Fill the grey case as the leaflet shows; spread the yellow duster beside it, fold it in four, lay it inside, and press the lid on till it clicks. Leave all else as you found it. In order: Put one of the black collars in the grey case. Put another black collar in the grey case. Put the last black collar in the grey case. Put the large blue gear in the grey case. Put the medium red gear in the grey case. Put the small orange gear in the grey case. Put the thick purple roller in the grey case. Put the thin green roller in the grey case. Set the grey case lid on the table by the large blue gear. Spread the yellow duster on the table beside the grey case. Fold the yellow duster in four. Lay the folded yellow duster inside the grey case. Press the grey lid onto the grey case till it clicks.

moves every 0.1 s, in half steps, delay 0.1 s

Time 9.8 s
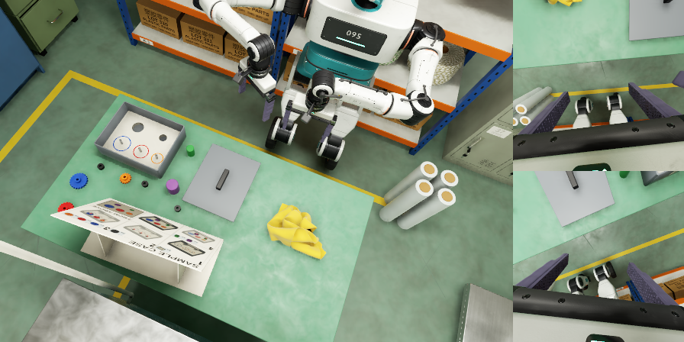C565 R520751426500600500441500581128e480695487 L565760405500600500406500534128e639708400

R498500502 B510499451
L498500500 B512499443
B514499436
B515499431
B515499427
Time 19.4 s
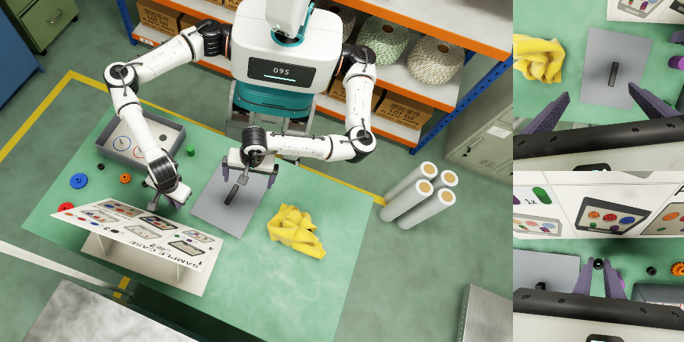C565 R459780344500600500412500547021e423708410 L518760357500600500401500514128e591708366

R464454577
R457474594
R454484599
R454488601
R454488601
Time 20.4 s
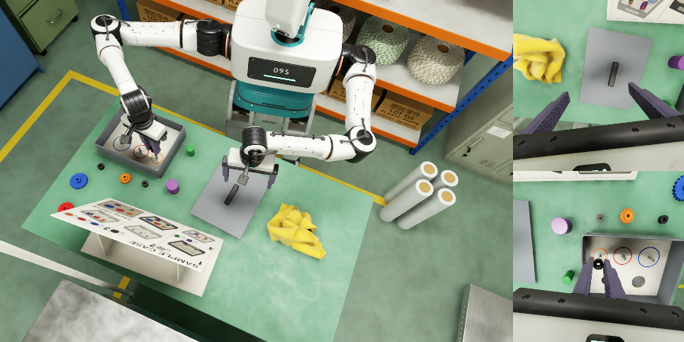C565 R437770388500600500412500547021e406709455 L518760357500600500401500514128e591709366

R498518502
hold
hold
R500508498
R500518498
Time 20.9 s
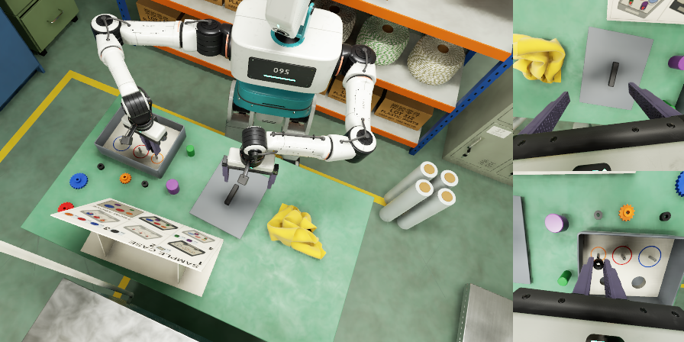C565 R437773389500600500412500547021e405710457 L518760357500600500401500514128e591708366

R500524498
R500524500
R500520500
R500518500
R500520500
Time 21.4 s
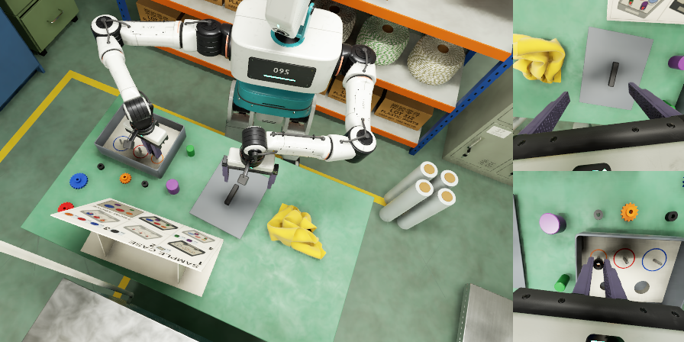C565 R437779389500600500412500547021e405710457 L518760357500600500401500514128e591708366

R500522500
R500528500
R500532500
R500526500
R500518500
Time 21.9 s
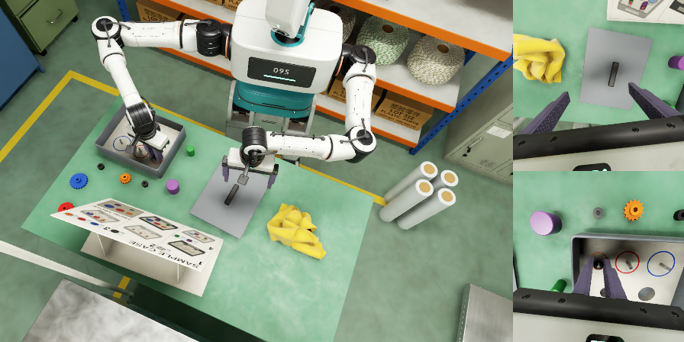C565 R437787389500600501412500547021e405711456 L518760357500600500401500514128e591708366

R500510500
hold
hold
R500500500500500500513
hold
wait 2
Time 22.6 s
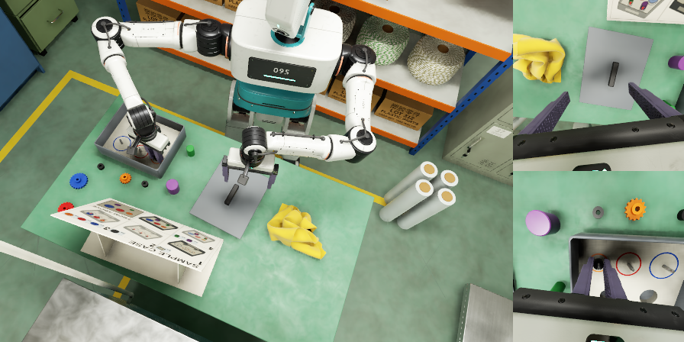C565 R437789389500600500412500547021e405712456 L518760357500600500401500514128e591708366

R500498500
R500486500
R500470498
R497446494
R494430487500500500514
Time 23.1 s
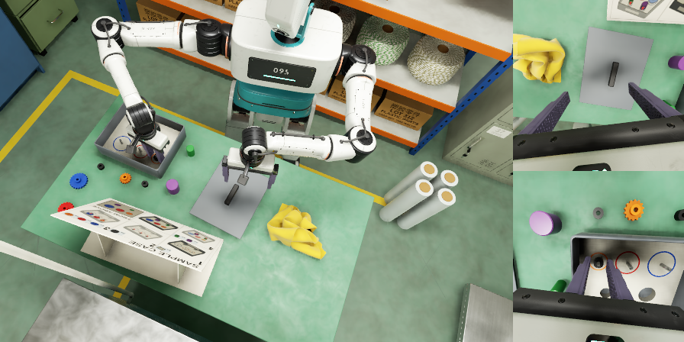C565 R437785389500600500412500547034e405711456 L518760357500600500401500514128e591708366

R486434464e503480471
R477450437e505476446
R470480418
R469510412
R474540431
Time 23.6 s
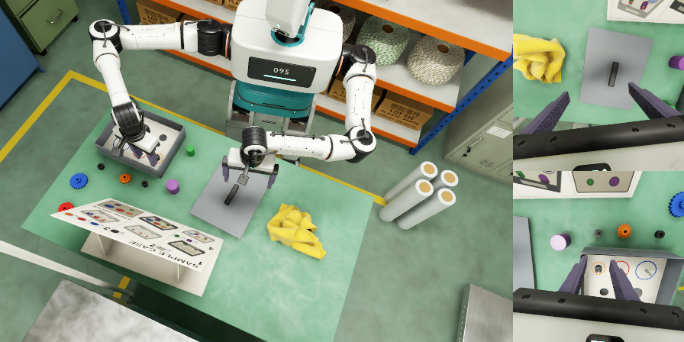C565 R432771376500600500412500547048e407707446 L518761357500600500401500514128e591709366

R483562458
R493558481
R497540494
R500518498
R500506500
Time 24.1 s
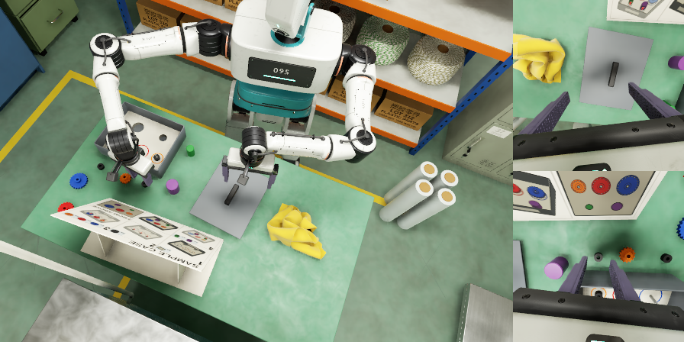C565 R428783365500600501412500547048e409709437 L518760357500600500401500514128e591708366

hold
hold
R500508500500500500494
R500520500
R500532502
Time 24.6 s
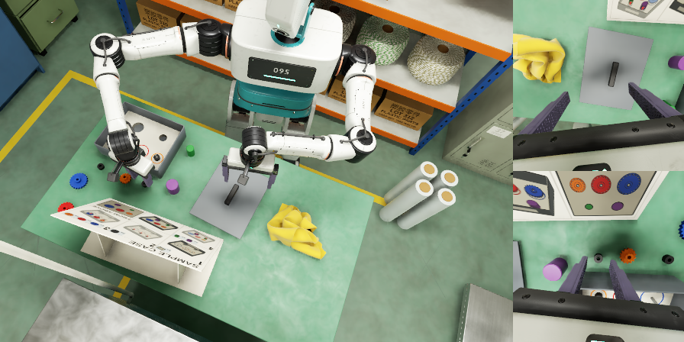C565 R428785365500600500412500547048e409710437 L518760357500600500401500514128e591708366

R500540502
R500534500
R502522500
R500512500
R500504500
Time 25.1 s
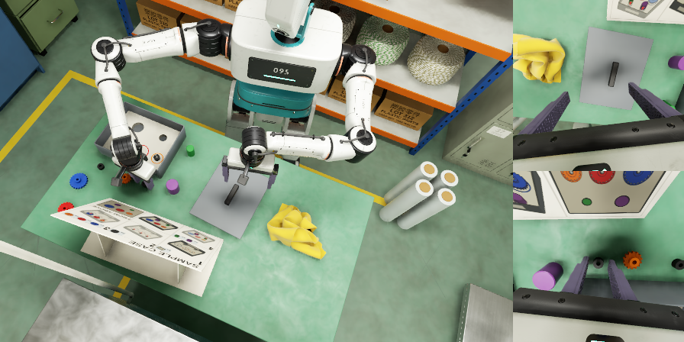C565 R429793365500600501412500547042e409712436 L518760357500600500401500514128e591708366

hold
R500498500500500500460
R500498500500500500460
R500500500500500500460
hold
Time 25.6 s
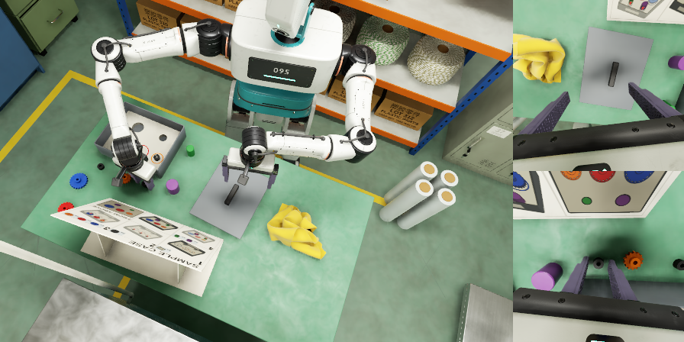C565 R429793365500600500412500547034e409712436 L518760357500600500401500514128e591708366

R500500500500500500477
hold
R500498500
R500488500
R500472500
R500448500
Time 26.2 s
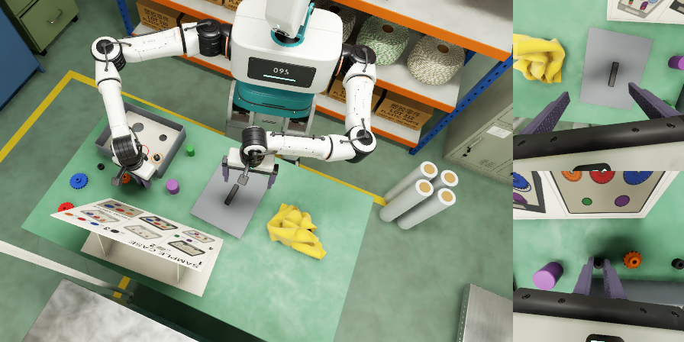C565 R429792365500600500412500547020e409712436 L518760357500600500401500514128e591708366

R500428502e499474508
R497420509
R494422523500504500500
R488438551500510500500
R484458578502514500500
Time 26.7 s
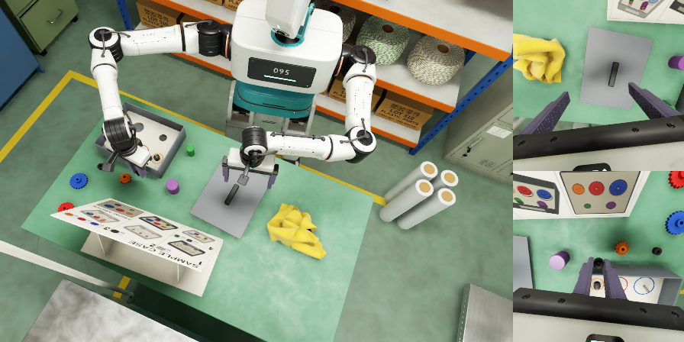C565 R428772369500600499413500549020e408707440 L518760357500600500401500514128e591709366

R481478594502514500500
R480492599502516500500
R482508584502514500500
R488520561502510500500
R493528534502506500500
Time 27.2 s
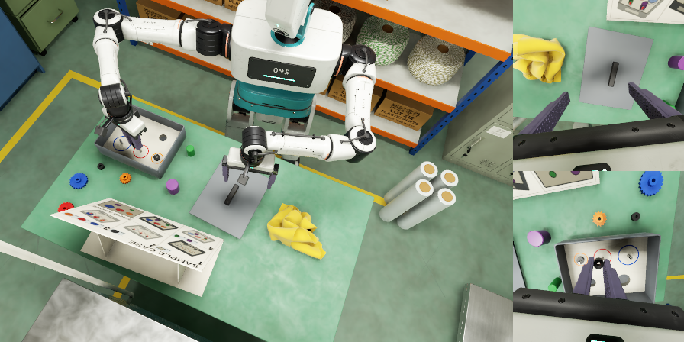C565 R422769392500600499420500560020e406710464 L518760357500600500401500514128e591709366

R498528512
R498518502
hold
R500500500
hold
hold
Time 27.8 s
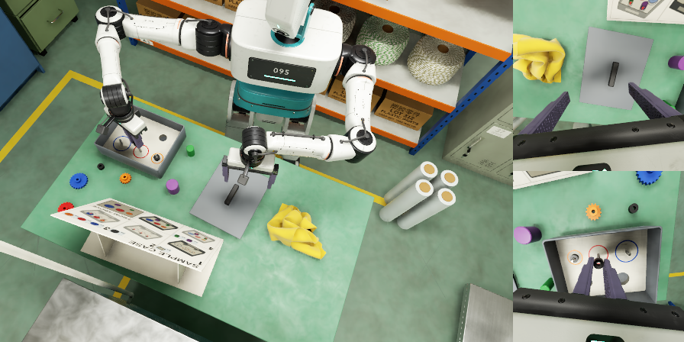C565 R422773395500600500421500561020e406712468 L518760357500600500401500514128e591709366

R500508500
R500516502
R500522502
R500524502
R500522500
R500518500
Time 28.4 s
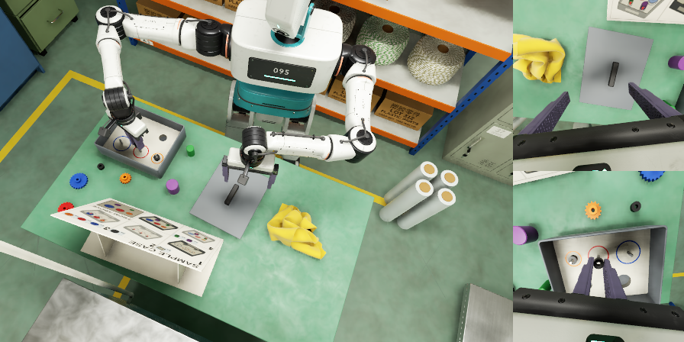C565 R422778395500600500421500561020e406712469 L518760357500600500401500514128e591709366

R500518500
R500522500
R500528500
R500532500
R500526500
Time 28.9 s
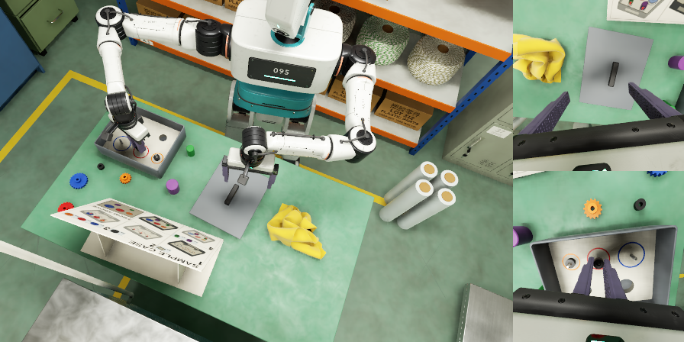C565 R422784395500600500421500561020e406712469 L518760357500600500401500514128e591709366

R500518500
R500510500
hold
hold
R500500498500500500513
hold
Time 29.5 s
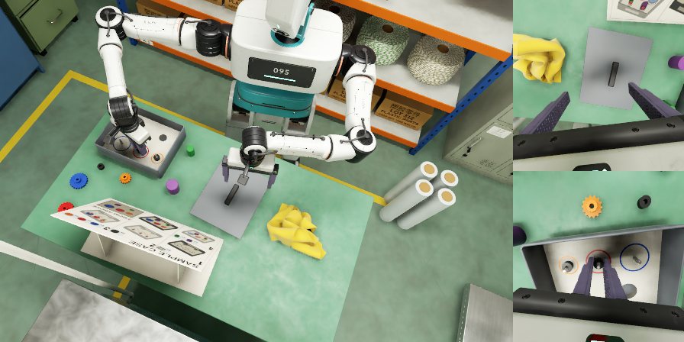C565 R422788395500600500421500561020e406713468 L518760357500600500401500514128e591709366

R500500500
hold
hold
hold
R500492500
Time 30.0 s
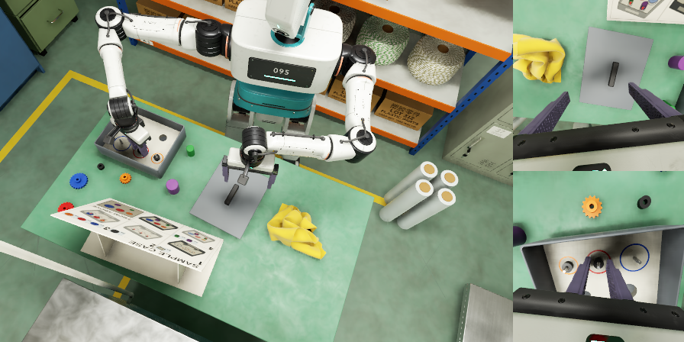C565 R422788395500600500421500561033e406713468 L518760357500600500401500514128e591709366

R500480500
R498460498
R493436497
R478428489500504500514
R450438480502508500500
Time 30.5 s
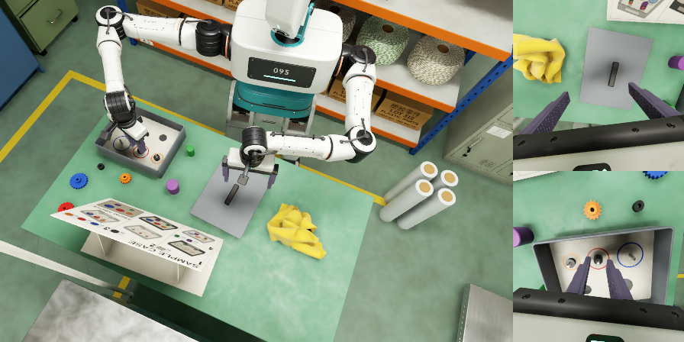C565 R421780395500600500421500561033e406712469 L518760357500600500401500514128e591709366

R426460470502512500500
R410486460500514500500
R402504457500514500500
R402514459500514502500e500490453
R417530465498512502500e503492459
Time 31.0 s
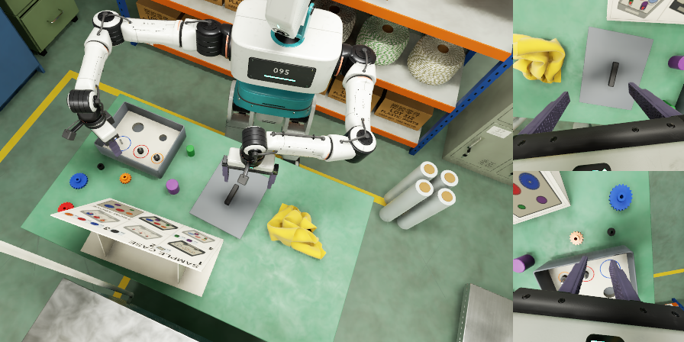C565 R401771386501600501428500570047e405710460 L518760357500600500401500514128e591709366

R443554477498508502500e503498469
R467560487
R487548494
R498530498
R500512500
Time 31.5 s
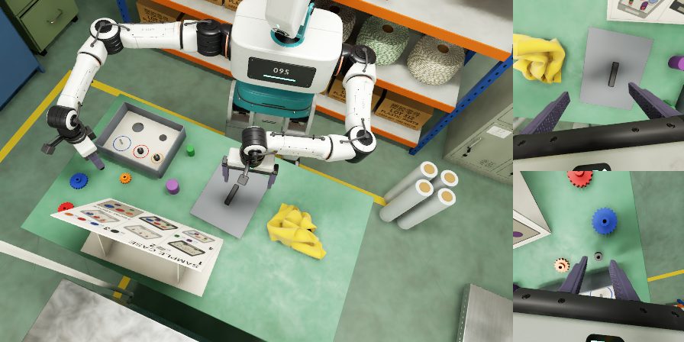C565 R388782380501600500433500574047e406710453 L518760357500600500401500514128e591708366

hold
hold
hold
R500510500500500500494
R500520500
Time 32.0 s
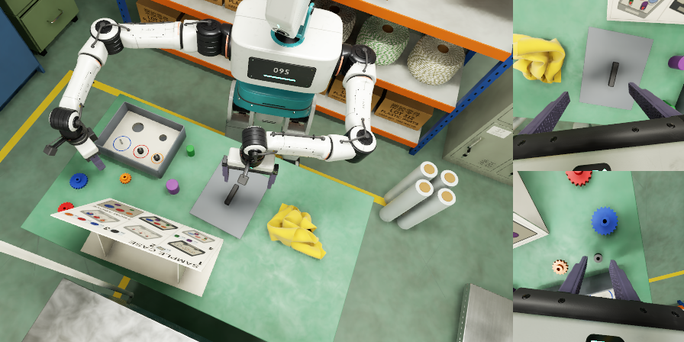C565 R388784380500600500433500574047e406710453 L518760357500600500401500514128e591708366

R500532500
R500540500
R500534500
R500522502
R500510500
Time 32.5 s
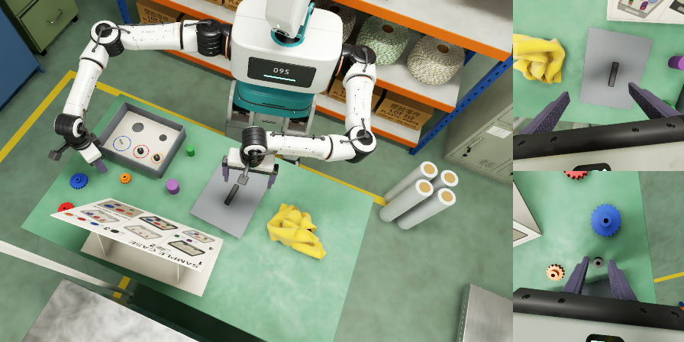C565 R388792380500600500433500574041e406712452 L518760357500600500401500514128e591708366

R500504500
hold
R500500502500500500460
R500500500500500500460
R500500500500500500460
hold
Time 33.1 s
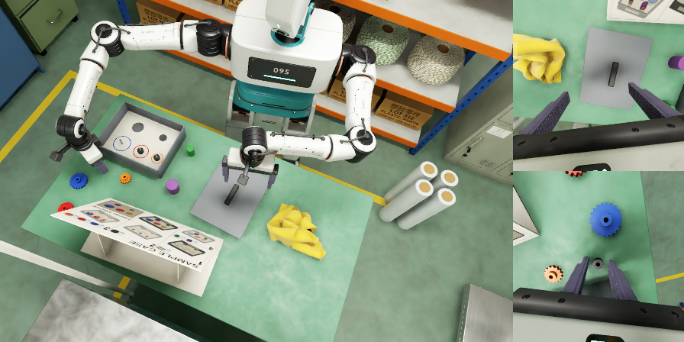C565 R388793380500600500433500574041e406712452 L518760357500600500401500514128e591708366

R500500500500500500468
hold
R500498500
R500488500
R500474500
R500452500
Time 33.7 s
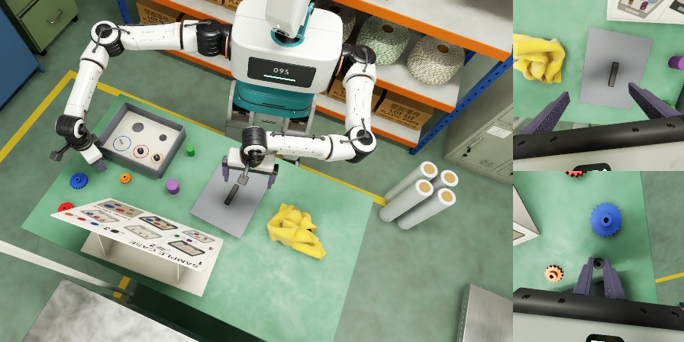C565 R388792380500600500433500574020e406712452 L518760357500600500401500514128e591708366

R500432500
R505422505500502500500
R512422514502504500500
R526436536502508500500
R540452556500512500500
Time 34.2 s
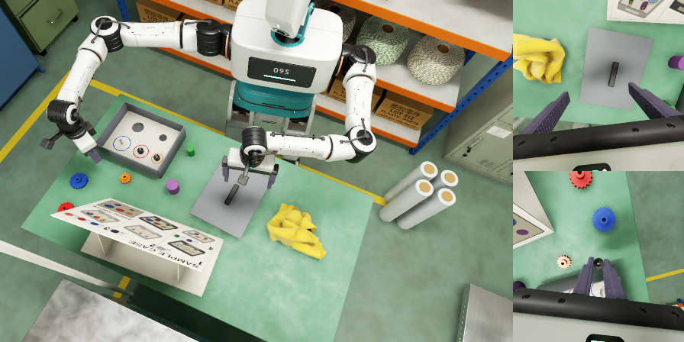C565 R389775382500600500434500575020e406710455 L518760357500600500401500514128e591708366

R550472571500516500500
R555492574502518498500
R549510563502514498500
R536522547502510498500e509516545
R520528525e506512525
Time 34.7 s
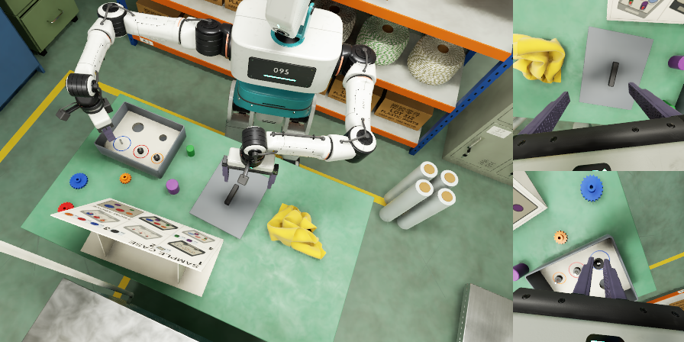C565 R401768399499600499445500583020e407712474 L518760357500600500401500514128e591708366

R508526509502502498500e503504508
R502516502e502500502
R500506500
hold
hold
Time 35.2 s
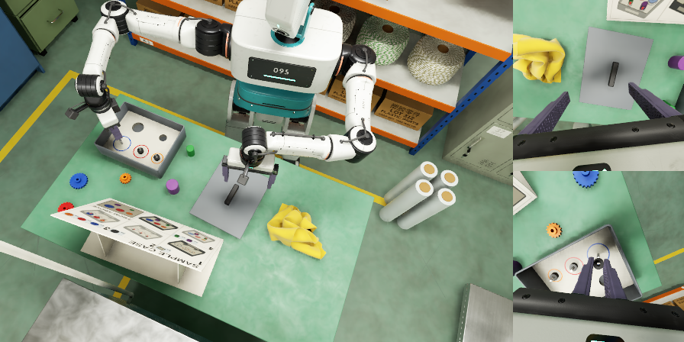C565 R404773403500600500447500585020e407714477 L518760357500600500401500514128e591708366

R500508498
R500518498
R498524500
R498524500
R500520500
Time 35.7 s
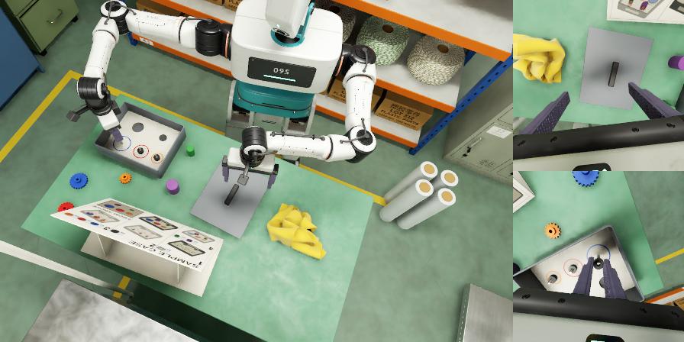C565 R404777403500600500447500585020e407714477 L518760357500600500401500514128e591708366

R500516500
R500518500
R500524500
R500528500
R500532500
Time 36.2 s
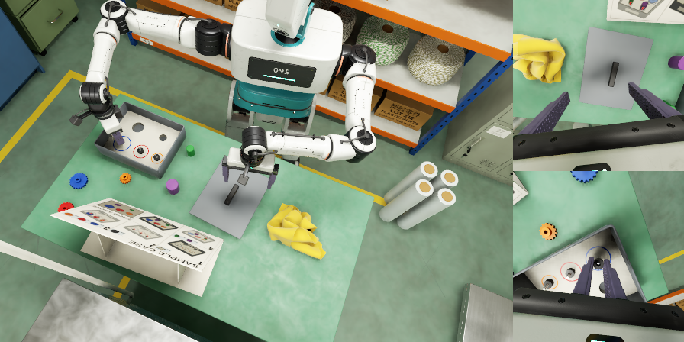C565 R404782403500600500447500585020e408714477 L518760357500600500401500514128e591708366

R500526500
R500520500
hold
hold
hold
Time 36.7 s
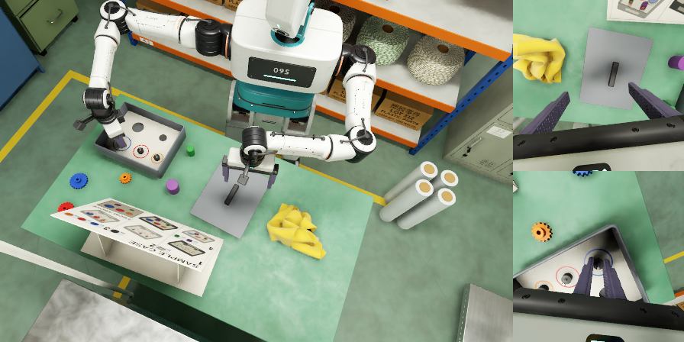C565 R404788403500600500447500585019e407714477 L518760357500600500401500514128e591708366

R500500500500500500514
hold
hold
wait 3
R500494500
R500484500
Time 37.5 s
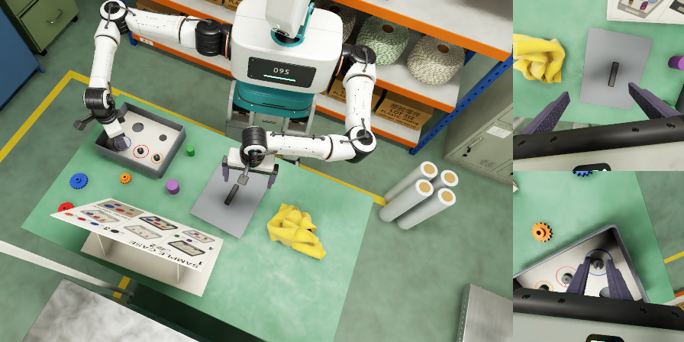C565 R404788403500600500447500585033e407714477 L518760357500600500401500514128e591708366

R500464500
R500442500
R497430494
R490426489
R475438474500500500512
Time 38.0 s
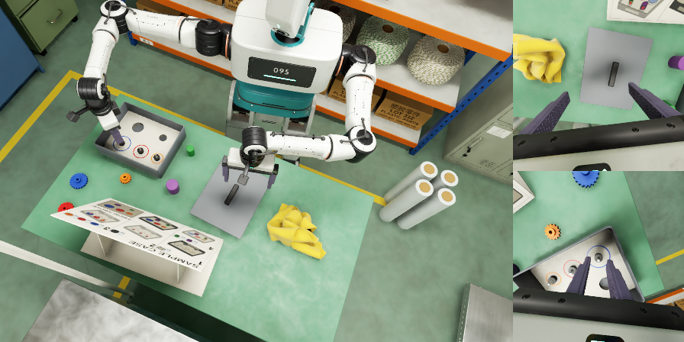C565 R403774402500600500447500585033e407713477 L518760357500600500401500514128e591708366

R460464456
R445488440
R438508431
R433518426
R431522424e503482410
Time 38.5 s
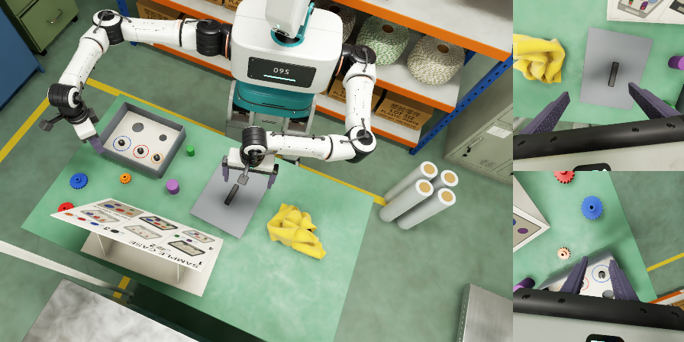C565 R390769387501600500447500585045e405710462 L518760357500600500401500514128e591708366

R433522426e509484407
R433520428e516490400
R441530439e521498405
R456544455
R473546474
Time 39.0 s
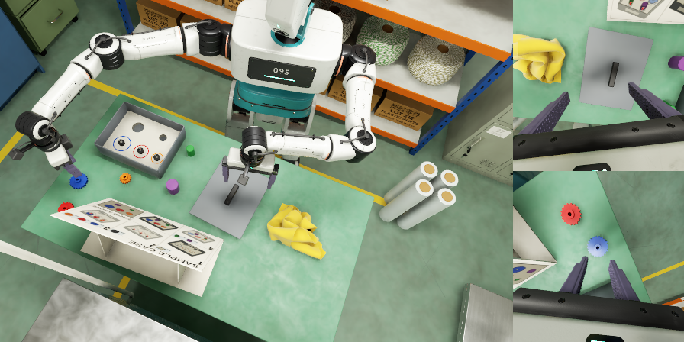C565 R374776368501600501447500585045e409707435 L518760357500600500401500514128e591708366

R486536488
R495522497
R498510500
hold
hold
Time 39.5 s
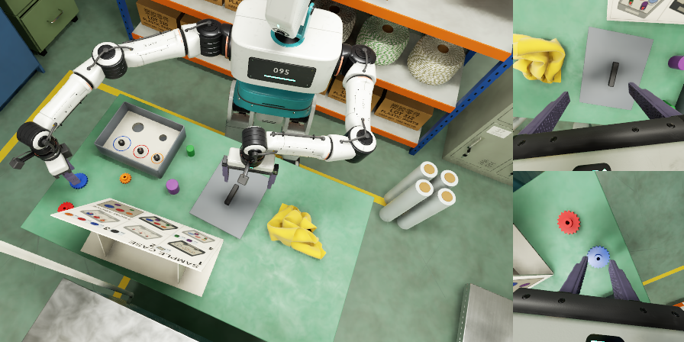C565 R371782366500600500447500585045e412710429 L518760357500600500401500514128e591708366

hold
R500508500500500500494
R502518500
R502530498
R500538498
R500532500
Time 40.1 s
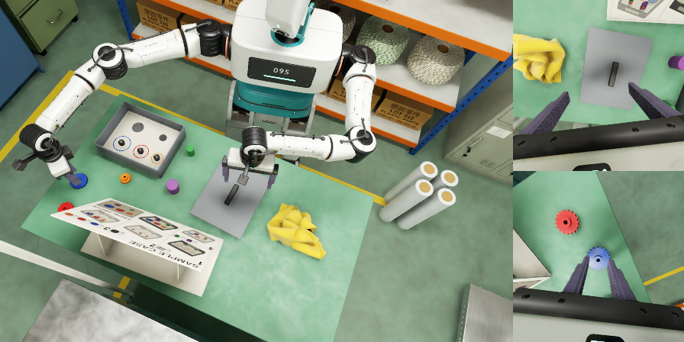C565 R372786366500600500447500585039e412711429 L518760357500600500401500514128e591709366

R500520500
R500510500
hold
hold
R500500500500500500460
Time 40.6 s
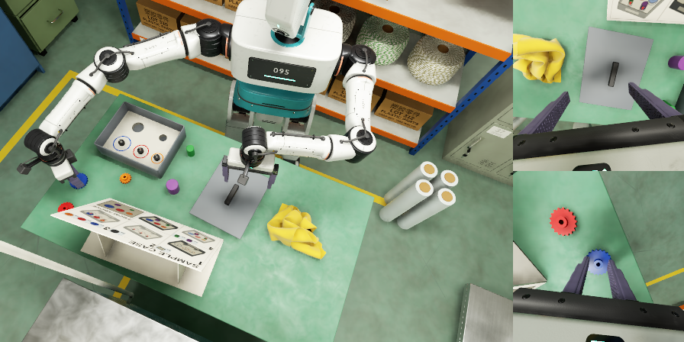C565 R371791366500600500447500585039e412713428 L518760357500600500401500514128e591709366

hold
hold
hold
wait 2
R500498500
R500486500
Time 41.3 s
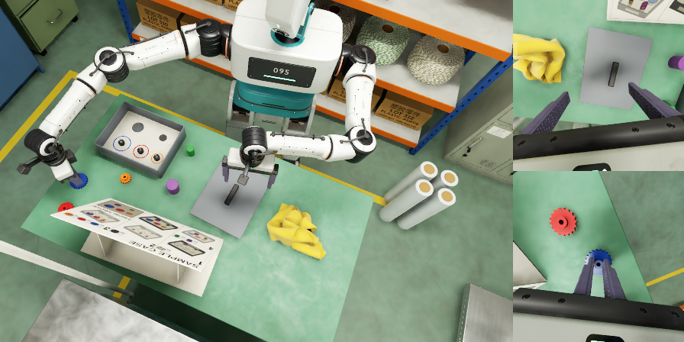C565 R372791366500600500447500585018e412713428 L518760357500600500401500514128e591709366

R500470502
R502448502
R505430507
R520424521
R535430539
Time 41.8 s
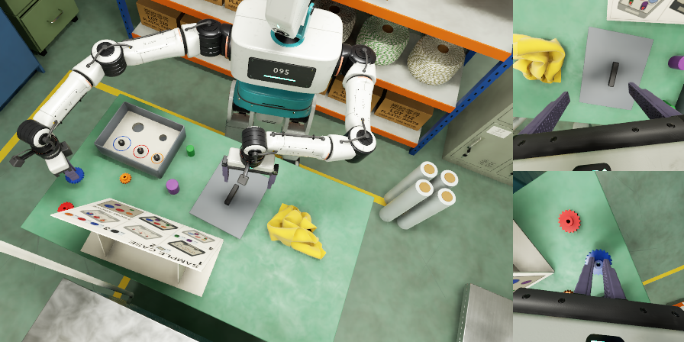C565 R373778367500600500447500585018e411709431 L518760357500600500401500514128e591709366

R552450558
R565472572
R572484579
R574486581
R574488579
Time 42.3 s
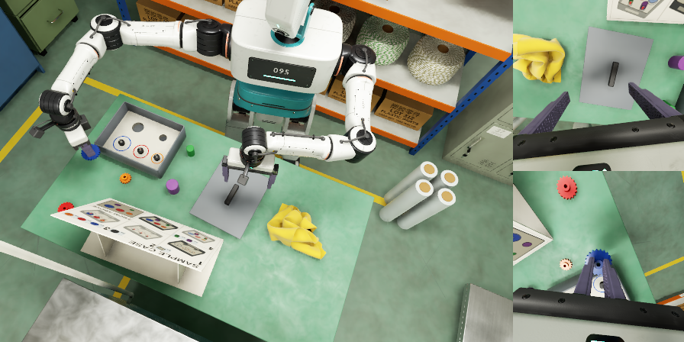C565 R388768385498600499447500585018e406709456 L518760357500600500401500514128e591709366

R570490578
R557502564
R544514547
R527524526
R510526509
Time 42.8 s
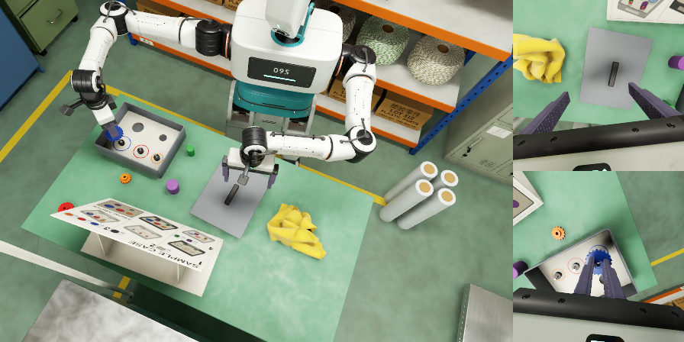C565 R403768402499600500447500585018e407713476 L518760357500600500401500514128e591709366

R500518502
R500506500
hold
hold
R500508500
R500518500
